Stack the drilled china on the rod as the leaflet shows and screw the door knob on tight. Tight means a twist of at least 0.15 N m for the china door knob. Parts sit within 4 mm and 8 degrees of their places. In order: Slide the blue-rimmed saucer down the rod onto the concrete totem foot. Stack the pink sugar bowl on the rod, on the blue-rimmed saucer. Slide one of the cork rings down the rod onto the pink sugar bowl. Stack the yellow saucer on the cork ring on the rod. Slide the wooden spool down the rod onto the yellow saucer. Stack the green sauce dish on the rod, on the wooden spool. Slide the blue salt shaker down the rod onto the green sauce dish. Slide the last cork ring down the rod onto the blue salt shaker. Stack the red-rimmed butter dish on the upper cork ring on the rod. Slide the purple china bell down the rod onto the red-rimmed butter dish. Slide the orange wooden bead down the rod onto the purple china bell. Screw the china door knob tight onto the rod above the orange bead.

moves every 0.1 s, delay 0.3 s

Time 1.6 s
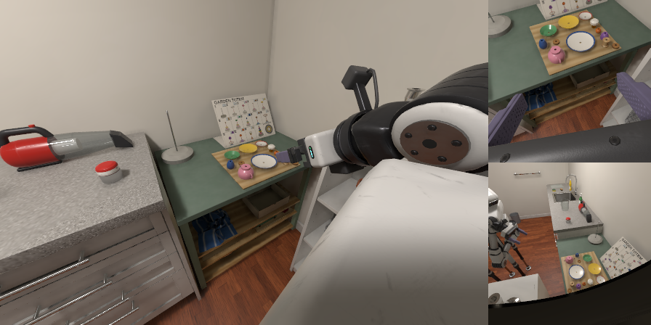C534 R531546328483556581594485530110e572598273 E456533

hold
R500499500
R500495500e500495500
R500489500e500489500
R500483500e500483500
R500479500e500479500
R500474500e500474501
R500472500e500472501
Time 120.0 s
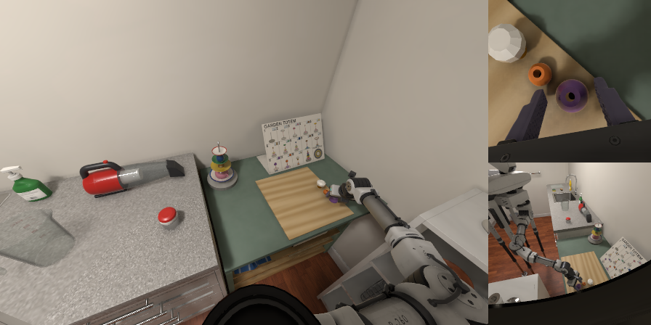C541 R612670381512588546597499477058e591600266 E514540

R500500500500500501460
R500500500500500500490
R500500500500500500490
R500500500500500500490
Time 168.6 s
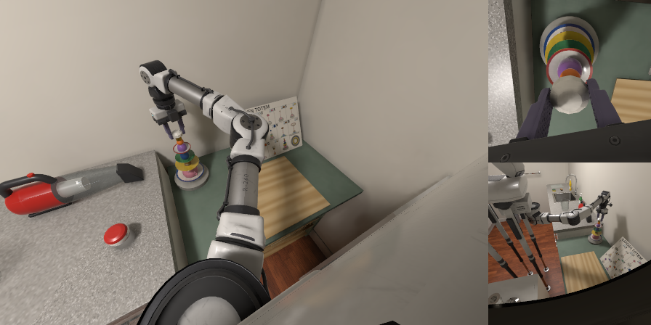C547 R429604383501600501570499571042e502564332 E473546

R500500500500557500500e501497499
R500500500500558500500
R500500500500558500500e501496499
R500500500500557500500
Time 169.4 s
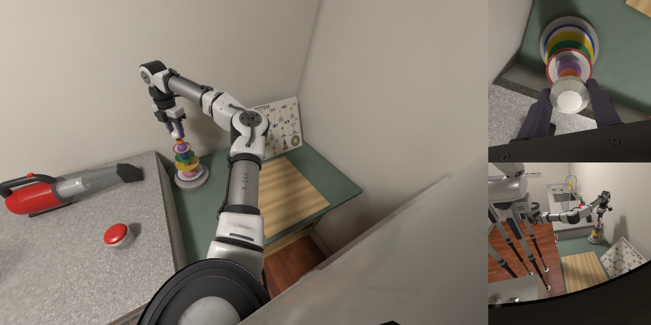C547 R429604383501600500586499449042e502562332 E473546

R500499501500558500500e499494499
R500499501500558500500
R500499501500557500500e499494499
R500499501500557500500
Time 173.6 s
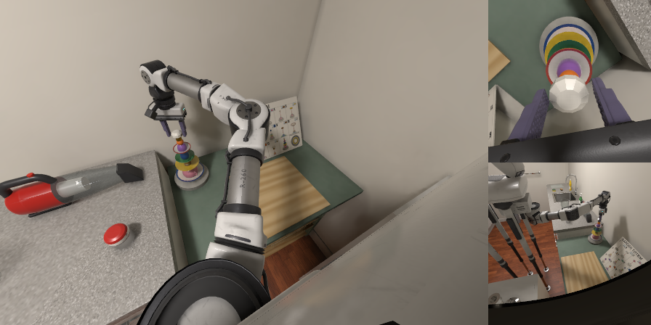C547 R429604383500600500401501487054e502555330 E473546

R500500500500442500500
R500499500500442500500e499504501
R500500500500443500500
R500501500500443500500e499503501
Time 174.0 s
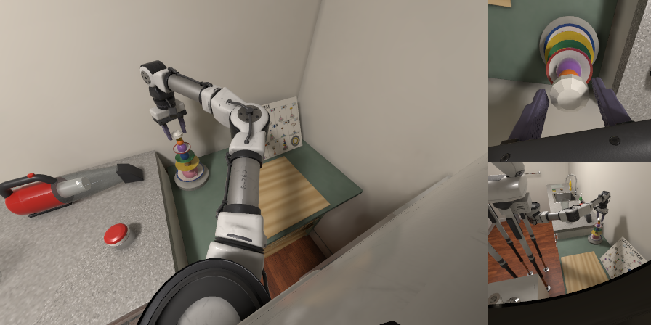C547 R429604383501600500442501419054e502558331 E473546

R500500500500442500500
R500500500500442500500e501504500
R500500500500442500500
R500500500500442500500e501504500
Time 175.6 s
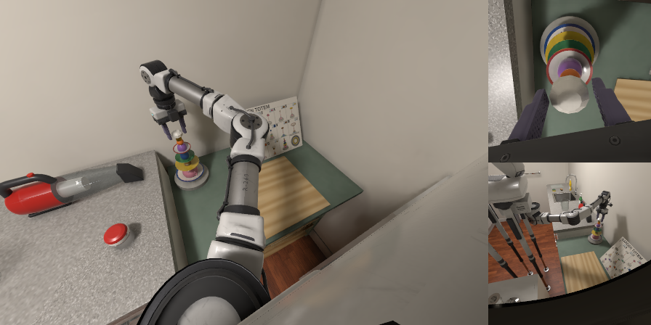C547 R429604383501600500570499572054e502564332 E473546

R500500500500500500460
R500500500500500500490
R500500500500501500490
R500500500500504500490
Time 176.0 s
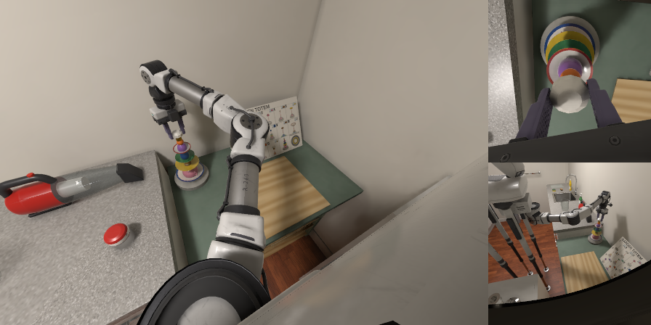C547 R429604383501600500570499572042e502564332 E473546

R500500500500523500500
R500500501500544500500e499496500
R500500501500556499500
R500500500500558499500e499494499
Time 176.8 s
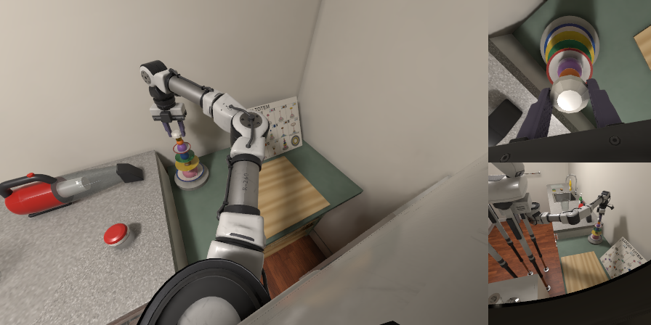C547 R429604383501600500600499497042e502563332 E473546

R500499501500558499500e500495498
R500499500500559499500
R500499500500559499500e498493499
R500499500500559500500
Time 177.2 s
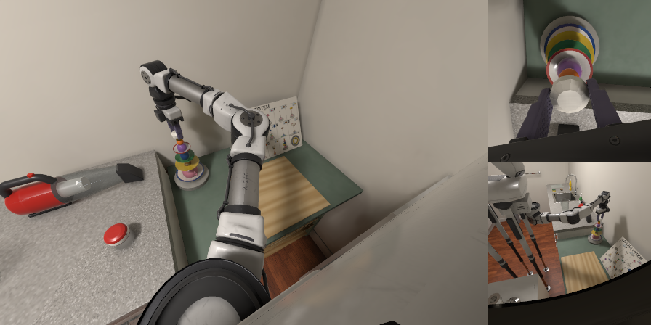C547 R429604383501600500565500424042e502562332 E473546

R500499501499558500500e499493498
R500499501499558500500
R500499501500559500500e499492498
R500499501500559500500
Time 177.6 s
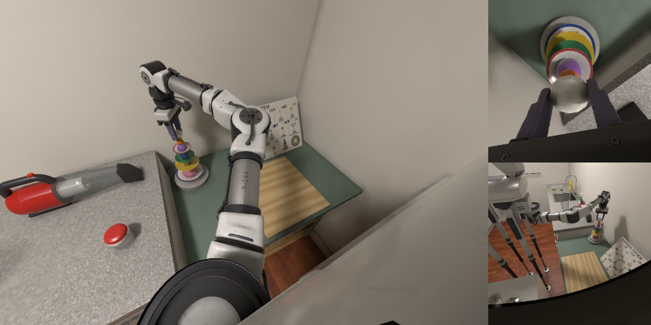C547 R429604383501600501476501403042e503559331 E473546

R500499501500559500500e499493498
R500499501500559500500
R500499501500558500500e499492498
R500499501500558500500
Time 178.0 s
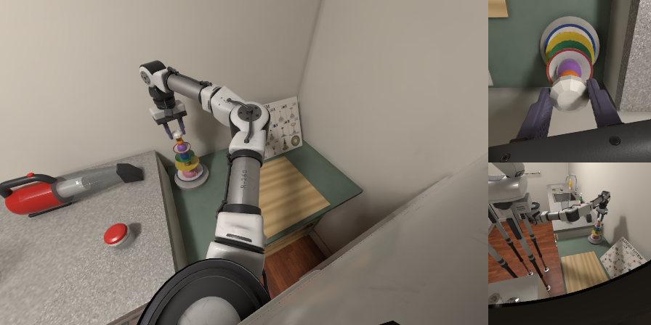C547 R429604383501600501412501453042e502556331 E473546

R500499501500559500500e498492498
R500499501500559500500
R500499501500559500500e498491497
R500499501500558500500
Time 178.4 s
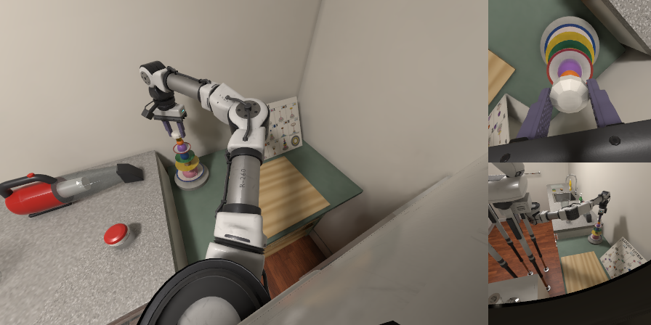C547 R429604383501600500403501523042e502555330 E473546

R500499501500558500500e498490497
R500499501500555500500
R500499501500536500500
hold
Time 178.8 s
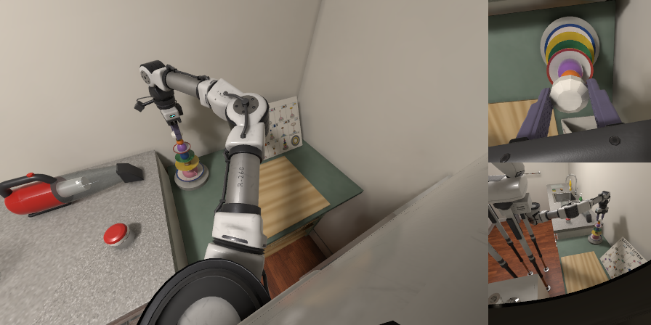C547 R429604383501600500461500592042e502551329 E473546

hold
R500499501500500500500
hold
R500499501500500500512
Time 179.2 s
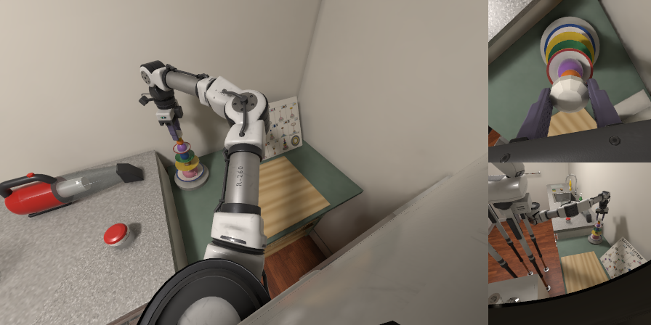C547 R429604383501600500492500600042e502550329 E473546

hold
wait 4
R500499500
hold
R500500500500496500500
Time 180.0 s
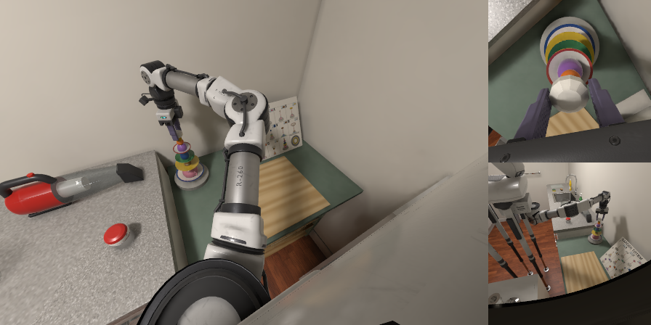C547 R429604383501600500493500600053e502550329 E473546

R500500500500477500500e500501500
R500500500500457500500
R500500500500446500500
R500500500500444500500e500507503
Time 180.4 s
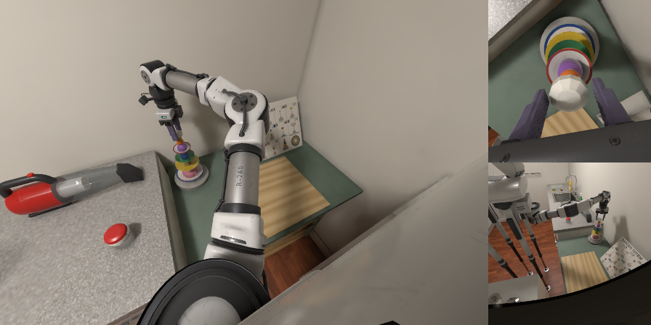C547 R429604383501600500480500598054e501550329 E473546

R500500500500444500500
R500500500500444500500e501505501
R500501500500443500500
R500500500500443500500
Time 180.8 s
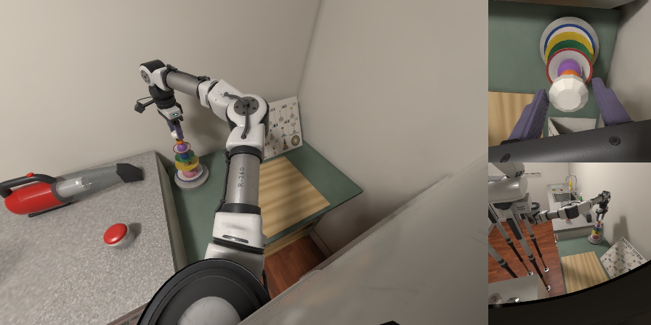C547 R429604383501600500417501556054e502553330 E473546

R500500500500444500500e500506502
R500500500500444500500
R500500500500443500500e500504501
R500500500500443500500
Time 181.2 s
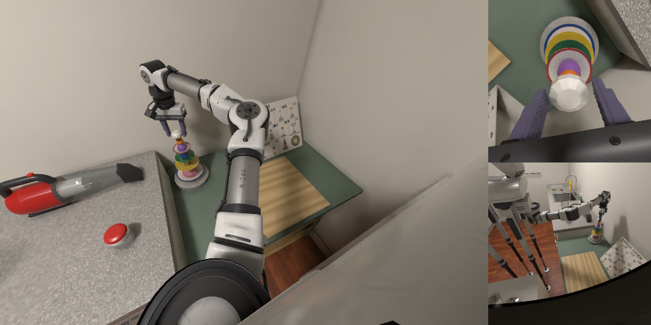C547 R429604383501600500401501488054e502555330 E473546

R500500500500444500500e501503500
R500500500500444500500
R500500500500444500500
R500500500500443500500e500505501
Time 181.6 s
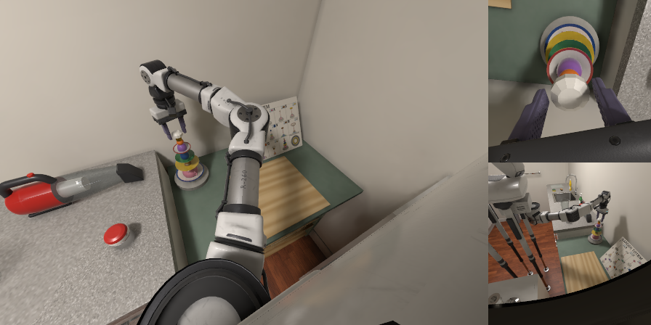C547 R429604383501600500440501420054e502558331 E473546

R500500500500443500500
R500500500500444500500e502502499
R500501500500444500500
R500500500500444500500
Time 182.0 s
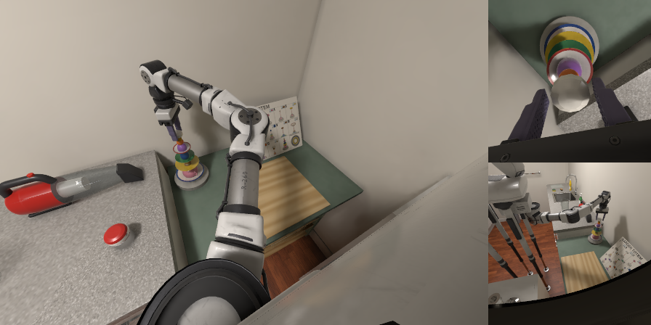C547 R429604383501600500526500403054e502560332 E473546

R500500500500443500500e499503501
R500500500500443500500
R500500500500444500500e500501500
R500500500500444501500
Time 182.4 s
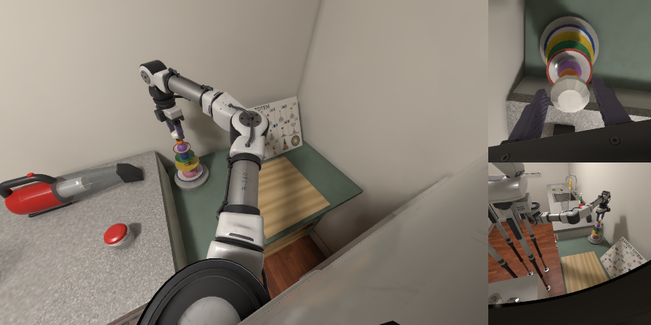C547 R429604383501600500588499452054e502562332 E473546

R500500500500444501500e502502500
R500500500500447500500
R500500500500466500500
R500500500500486500500
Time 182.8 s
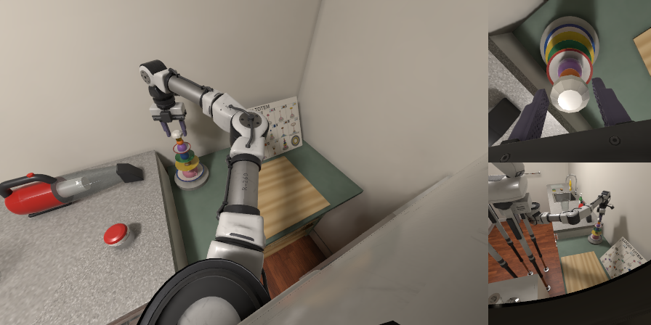C547 R429604383501600500596499529054e502563332 E473546

hold
R500500500500500500460
R500500500500501500460
R500500500500501500460
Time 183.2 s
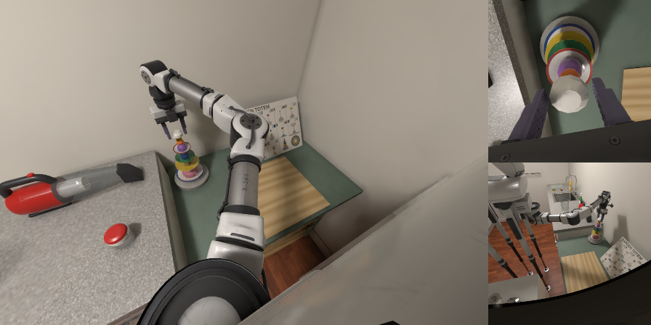C547 R429604383501600500582499557054e502564332 E473546

hold
R500500500500500500460
R500500500500500500490
R500500500500503500490
R500500500500522500490
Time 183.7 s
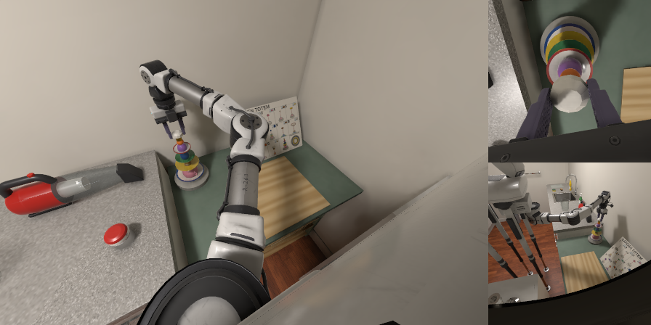C547 R429604383501600500582499557042e502564332 E473546

R500500500500543500500e501496499
R500500500500554500500
R500500500500555500500e499495500
R500500500500556500500
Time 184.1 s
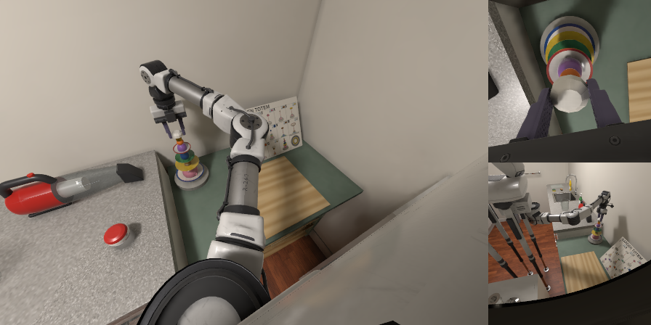C547 R429604383501600500592499539042e502564332 E473546

R500500500500556499500e499495499
R500500500500556499500
R500500500500556499500e499494499
R500500500500556499500
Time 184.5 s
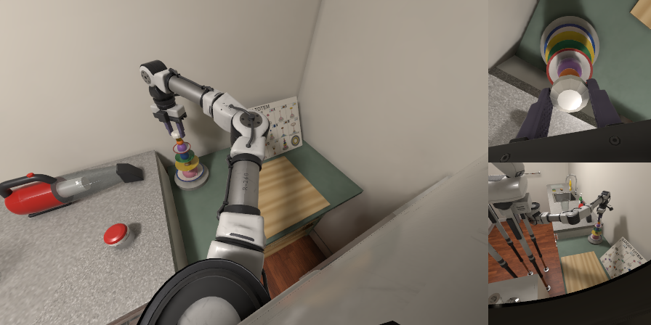C547 R429604383501600500588499453042e502562332 E473546

R500500500500556500500e500494499
R500500500500556500500
R500500500500556500500e498495500
R500500501500556500500
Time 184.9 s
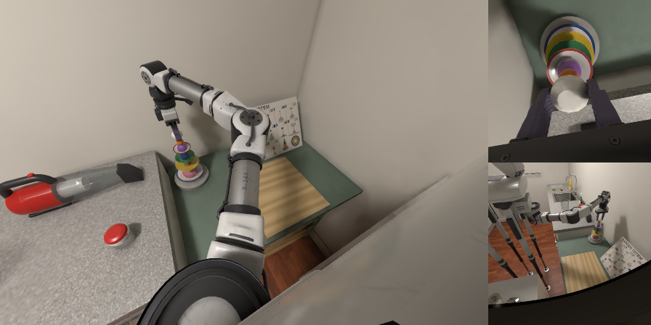C547 R429604383501600501528500404042e503560332 E473546

R500500501499556500500e497492499
R499499501499557500500
R499499501500557500500
R500499501500556500500e499495499
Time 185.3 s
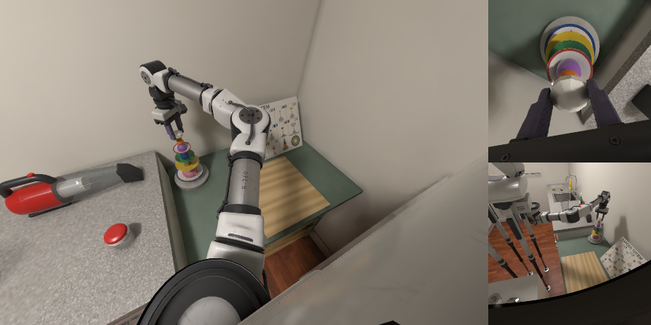C547 R429604383501600501451501413042e503558331 E473546

R500499501500556500500
R500499501500556500500e499492498
R500499501500556500500
R500499501500557500500e499493498
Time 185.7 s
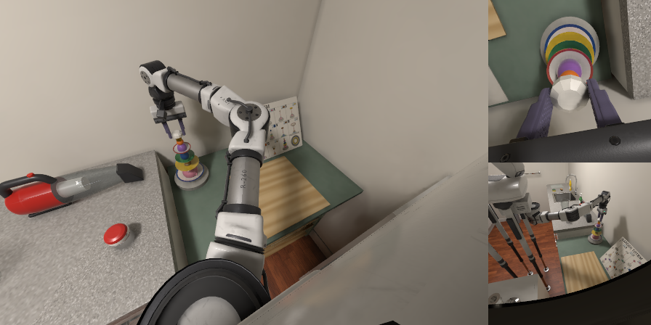C547 R429604383501600500403501475042e502556331 E473546

R500499501500557500500
R500499501500557500500e499491497
R500499501500553500500
R500499501500535500500
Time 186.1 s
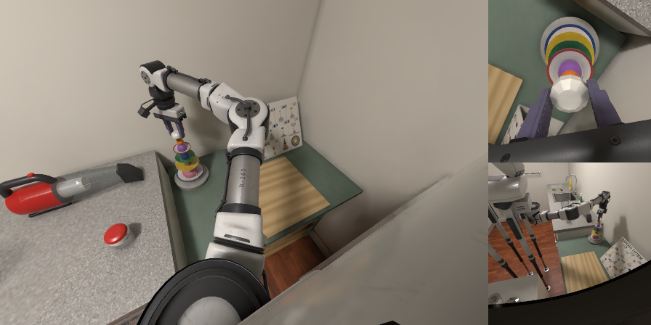C547 R429604382501600500410501543042e502554330 E473546

hold
hold
hold
R500499501501502500520
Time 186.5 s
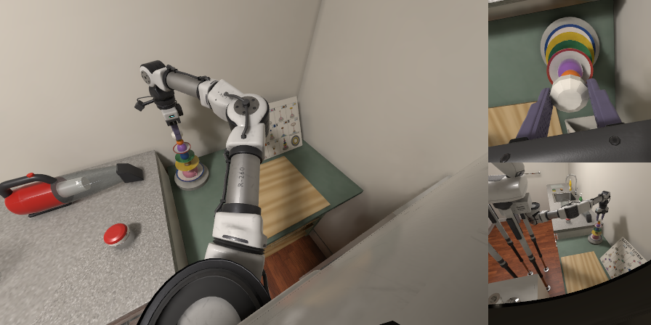C547 R429604383501600500449501586042e502552329 E473546

hold
hold
R500499500500501500500
hold
hold
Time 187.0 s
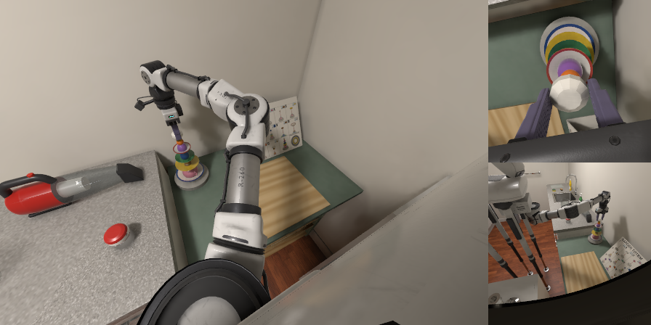C547 R429604383501600500450500587051e502552329 E473546

R500496500
R500488500
R500478499e497488496
R501471496e497484495
R505471488e506483493
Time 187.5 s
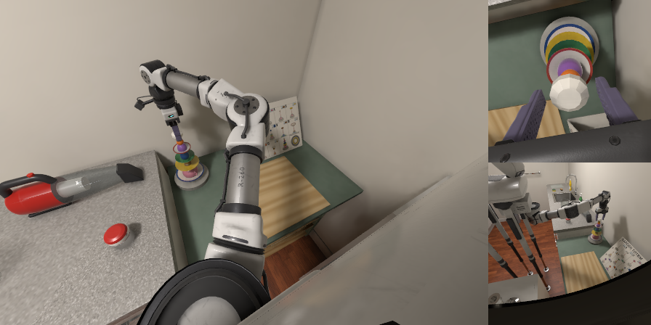C547 R429603383501600500451500587062e502551329 E473546

R511476476e521486491
R515482468e529493492
R515485466e530497492
R512489471
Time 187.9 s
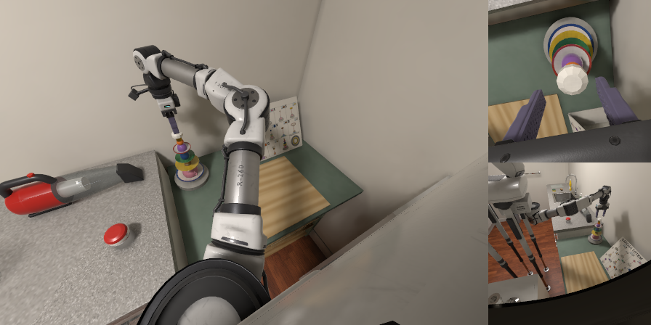C547 R430592379501600500451500587062e505544326 E473546

R510492478
R506495487
hold
R500500499
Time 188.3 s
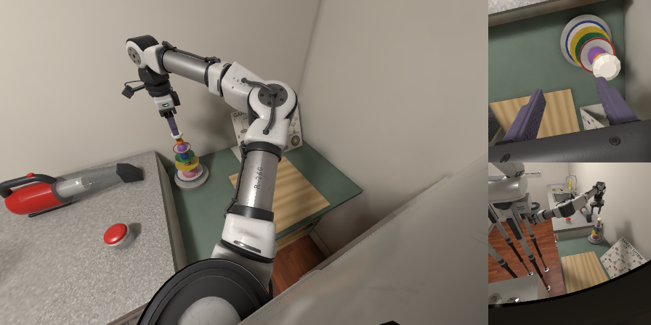C547 R436586367501600501451500587062e515543323 E473546

hold
hold
hold
hold
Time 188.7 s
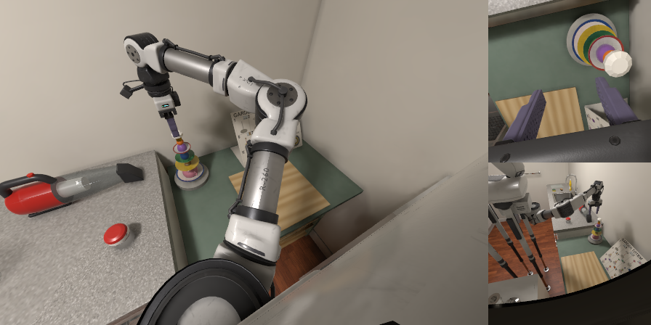C547 R437585365501600500451500587062e516542323 E473546

R500500500
hold
hold
hold
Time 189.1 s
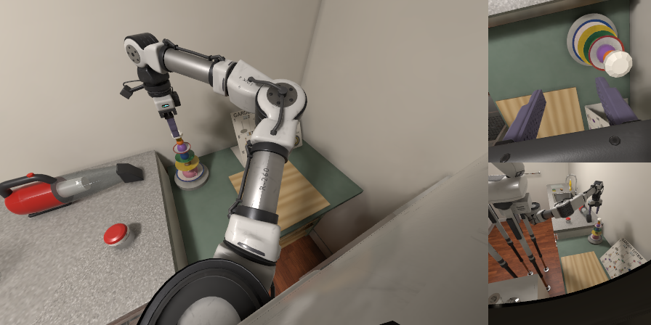C547 R437585365501600500451500587062e516542323 E473546

hold
hold
hold
hold
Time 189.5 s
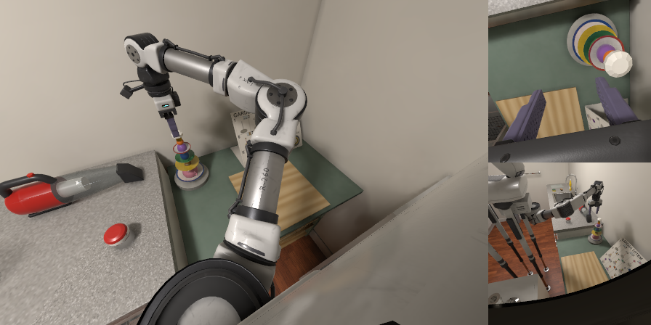C547 R437585365501600500451500587062e516542323 E473546

done
